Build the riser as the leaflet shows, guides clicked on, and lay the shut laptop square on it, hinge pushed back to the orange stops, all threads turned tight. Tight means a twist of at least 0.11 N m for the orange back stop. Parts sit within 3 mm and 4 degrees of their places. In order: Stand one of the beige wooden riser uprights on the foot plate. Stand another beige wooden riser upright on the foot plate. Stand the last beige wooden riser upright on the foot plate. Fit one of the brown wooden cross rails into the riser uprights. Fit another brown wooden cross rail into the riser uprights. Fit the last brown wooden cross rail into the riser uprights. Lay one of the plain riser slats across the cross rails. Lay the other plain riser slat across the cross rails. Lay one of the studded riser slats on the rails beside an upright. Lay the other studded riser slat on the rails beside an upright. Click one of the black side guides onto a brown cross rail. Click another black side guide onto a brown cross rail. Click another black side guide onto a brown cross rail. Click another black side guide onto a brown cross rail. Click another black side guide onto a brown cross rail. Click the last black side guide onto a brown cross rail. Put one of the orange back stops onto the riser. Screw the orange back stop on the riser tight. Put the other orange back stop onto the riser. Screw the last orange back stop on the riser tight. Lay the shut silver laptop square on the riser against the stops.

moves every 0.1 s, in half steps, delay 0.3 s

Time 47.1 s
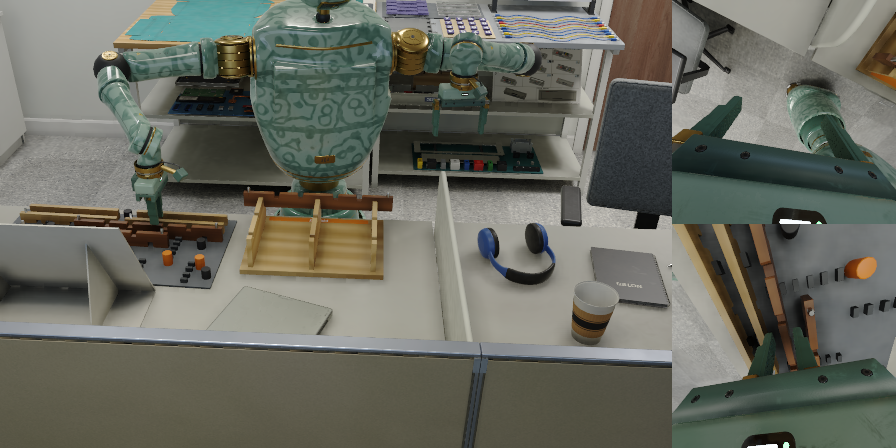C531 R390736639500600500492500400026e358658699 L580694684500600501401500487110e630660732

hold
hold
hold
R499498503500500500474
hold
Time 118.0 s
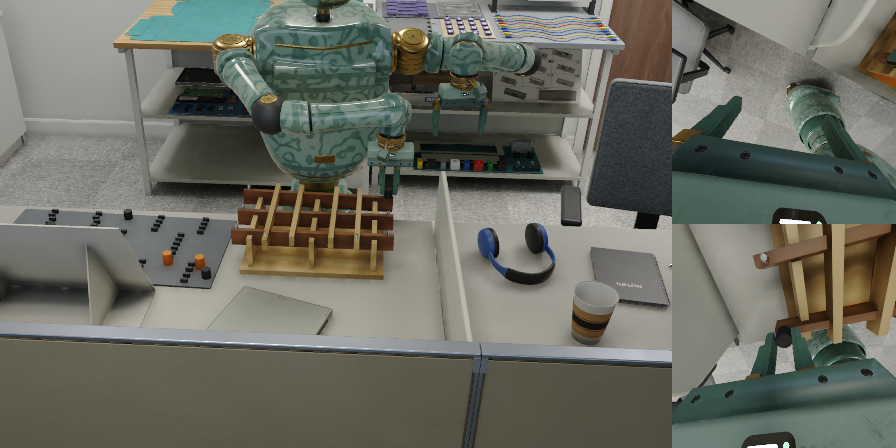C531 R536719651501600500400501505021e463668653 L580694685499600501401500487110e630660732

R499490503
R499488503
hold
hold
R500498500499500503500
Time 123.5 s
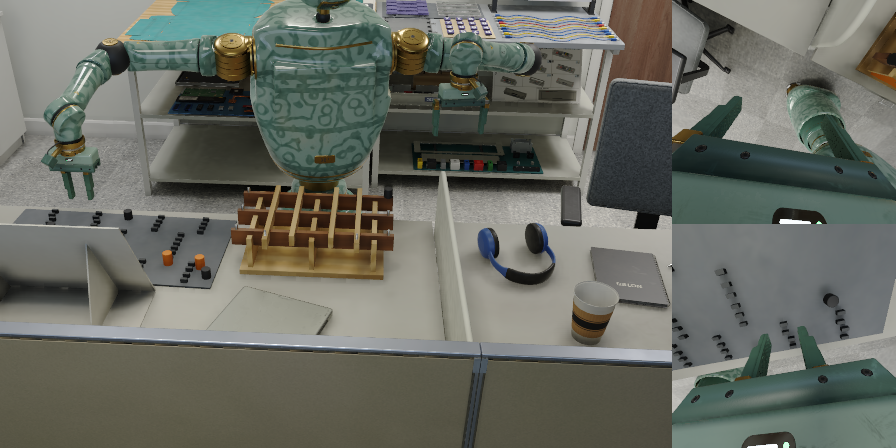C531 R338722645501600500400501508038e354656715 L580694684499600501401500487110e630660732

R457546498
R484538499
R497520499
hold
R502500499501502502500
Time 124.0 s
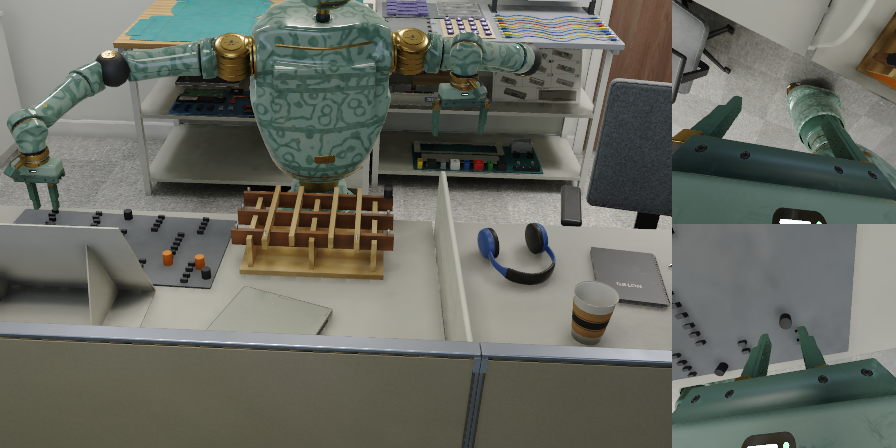C531 R321731644501600500400501508038e356660705 L580694684499600501401500487110e630660732

hold
hold
R501524502
R501546502
R499554503
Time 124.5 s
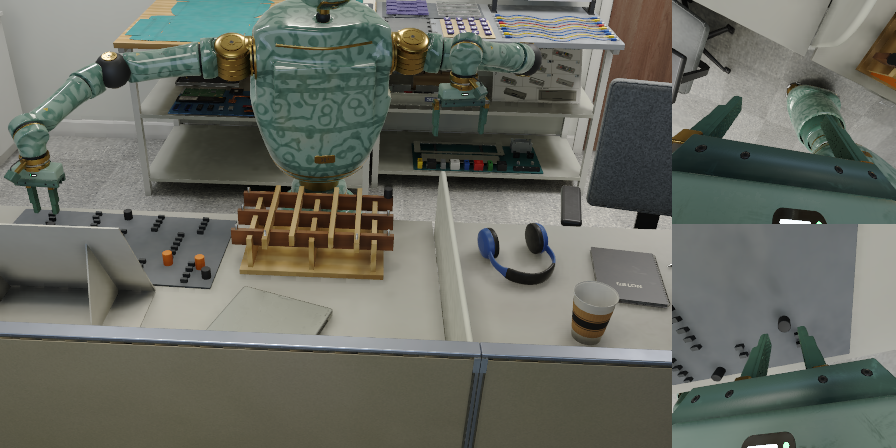C531 R321732644500600500400500509038e356660705 L580694684500600501401500487110e630660732

R499546503
R501526502
hold
hold
hold
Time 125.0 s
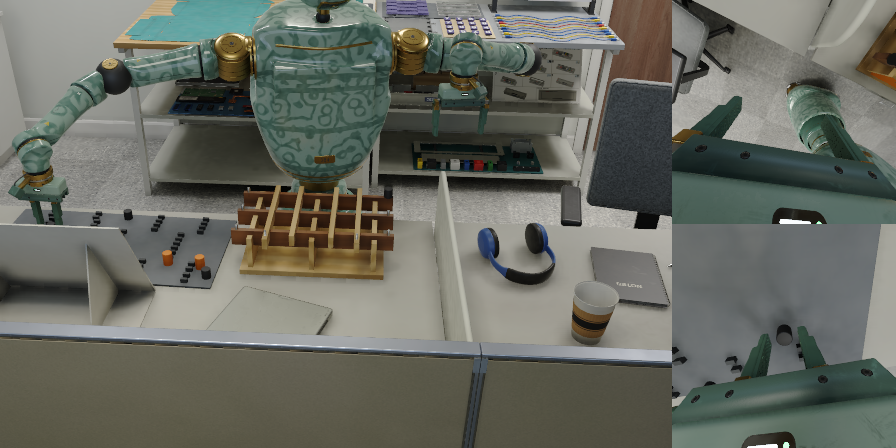C531 R321743644500600500400500509038e357664702 L580694684499600501401500487110e630660732

R500500500500500500462
hold
hold
hold
R500496500
R503474501
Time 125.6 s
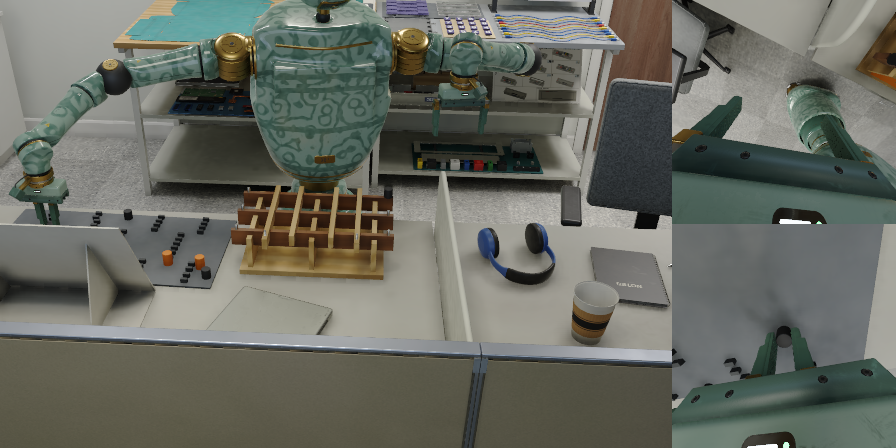C531 R321744644500600500400500509020e357664702 L580694684500600501401500487110e630660732

R510452502
R542446505
R578454508
R599466509
R606474511
R608478510501498497500
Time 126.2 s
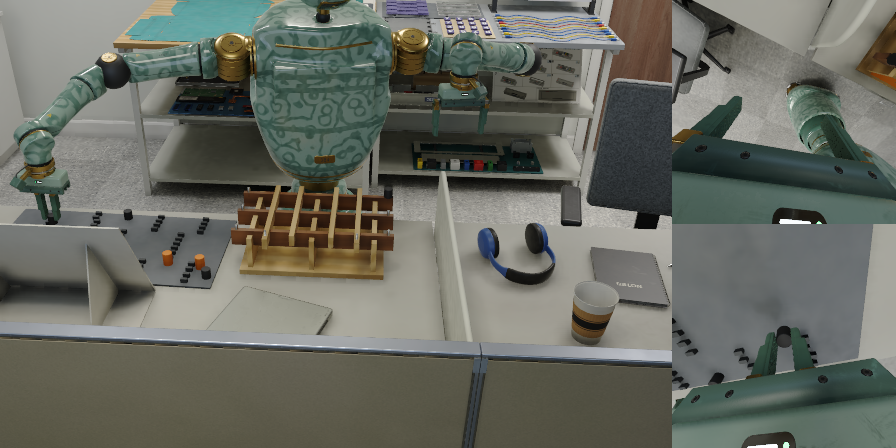C531 R327735645499600500400499509020e355658710 L580694684500600501401500487110e630660732

R608476510
R608476510
R608478510
R610478509501498497500
R610478509e498510492
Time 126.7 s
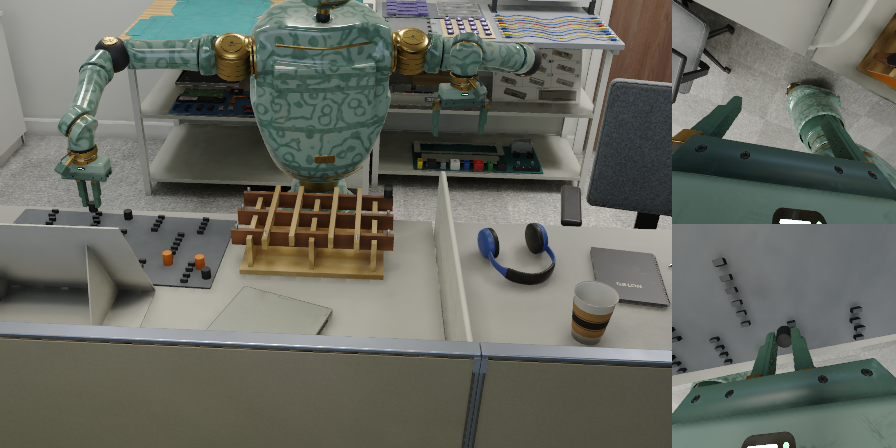C531 R354727647499600500400499508020e354653718 L580694684500600501401500487110e630660732

R608478510
R608478510
R608478510
R608478510499498498500
R608476510
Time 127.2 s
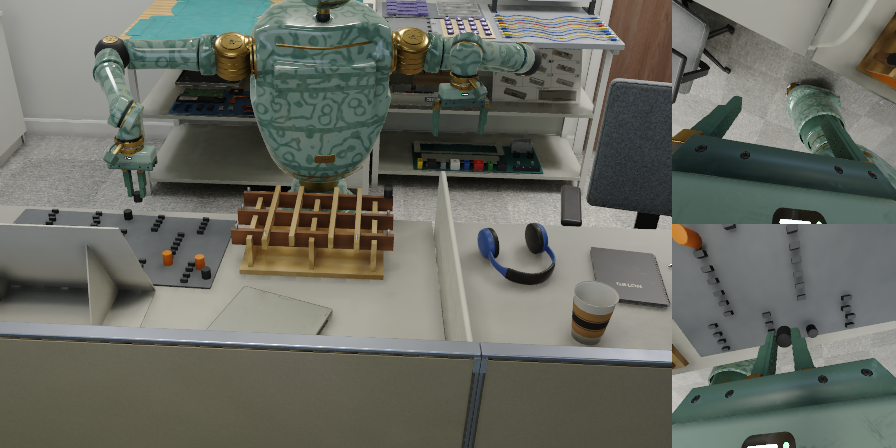C531 R383721650499600500400499507020e354655715 L580694684500600501401500487110e630659732

R607476508
R607478508502498499500
R607478508
R607476508
R606478511
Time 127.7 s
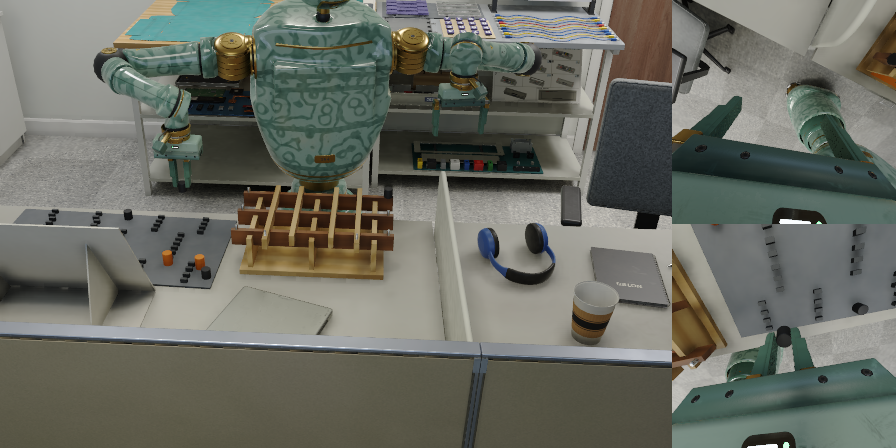C531 R411715652500600499400500506020e358661699 L580694684500600501401500487110e630660732

R606480511e561514404
R598484508499498498500
R571502505
R539522504
R515522504
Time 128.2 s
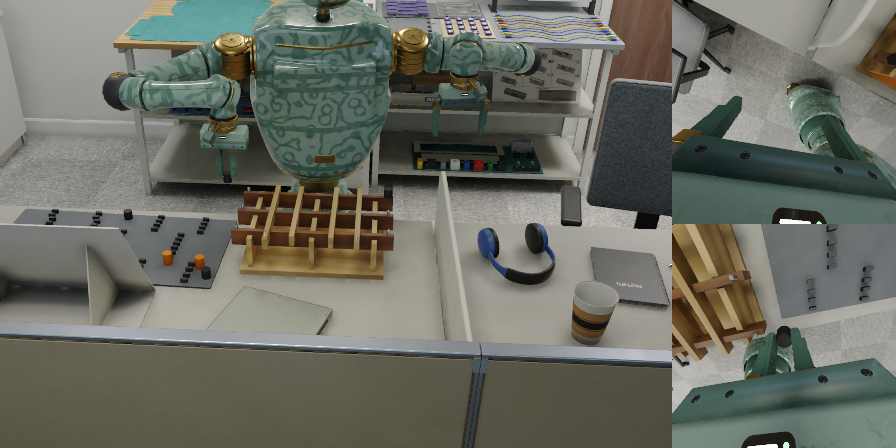C531 R440709655500600500400500505020e373666674 L580694684500600501401500487110e630660732

hold
R500500500
hold
hold
R497504499
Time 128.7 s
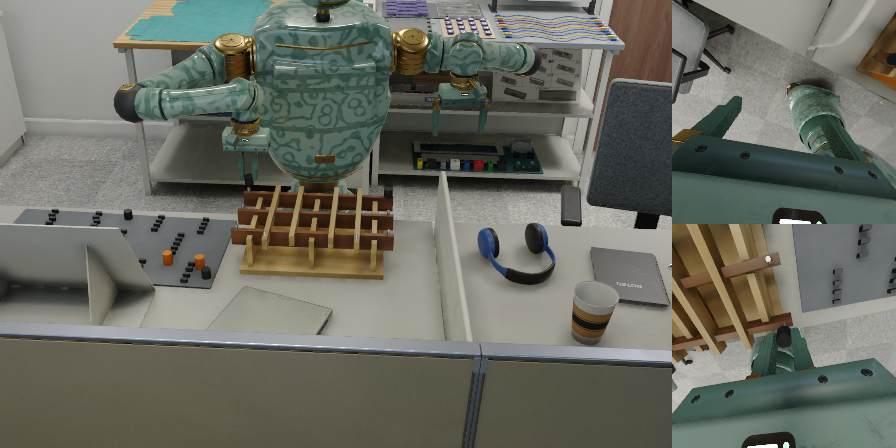C531 R448712656501600500400501505020e377669670 L580694684499600501401500487110e630660732

R497508497
R497510497
R499510498
R501510502
R501508502
R501508502
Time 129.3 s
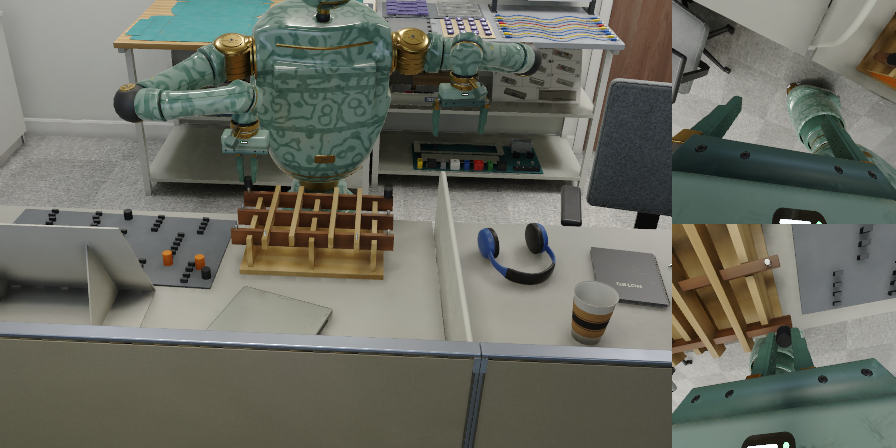C531 R447714655501600500400501505020e376669671 L580694684499600501401500487110e630660732

R500510500
R500512500
R500512500
hold
hold
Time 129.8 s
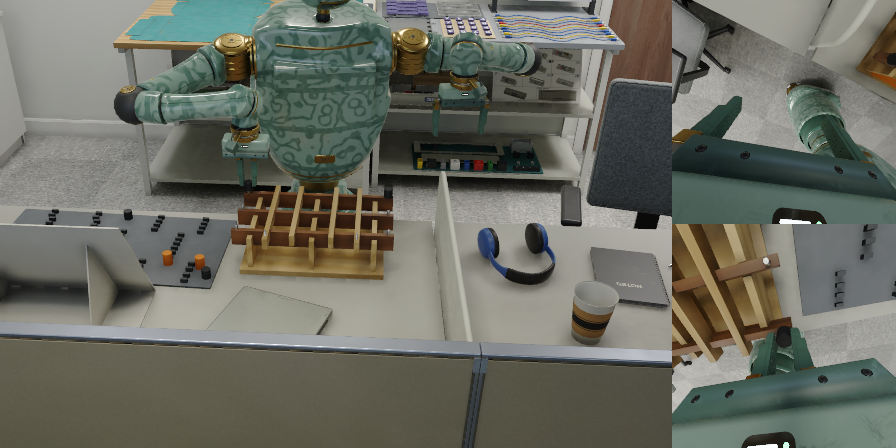C531 R447717655501600500400501505020e376671671 L580694684499600501401500487110e630660732

hold
R500506500
R500508500
R500510500
R500512500
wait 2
R500506500
R500502500
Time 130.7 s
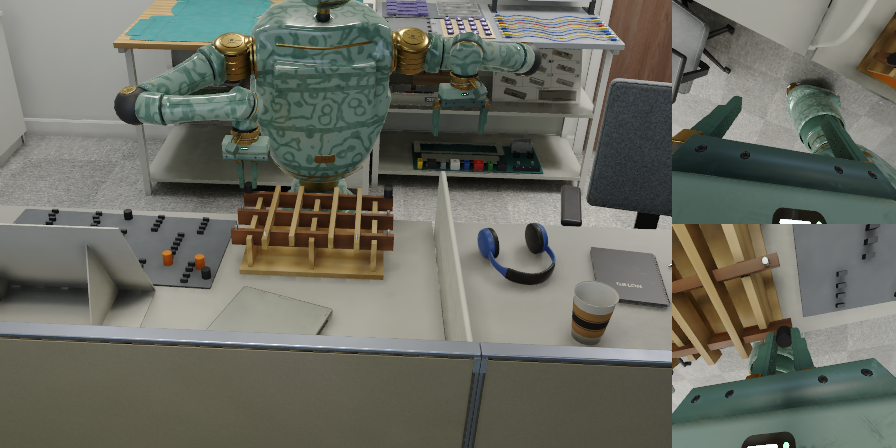C531 R447718655500600499400500505020e376671671 L580694685499600501401500487110e630660732

R500494500
R500488500
hold
R501494502
hold
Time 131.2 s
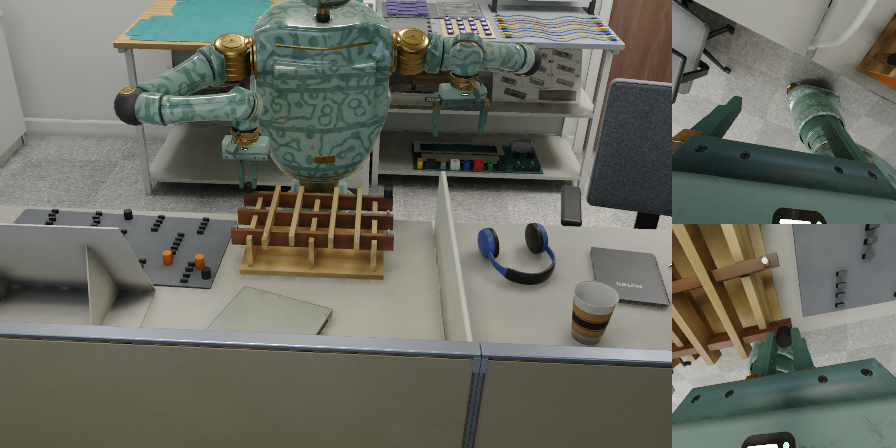C531 R447717655500600500400500505020e377671671 L580694684499600501401500487110e630660732

R501498502501500497500
hold
R500498500
hold
R500504500
R501510502
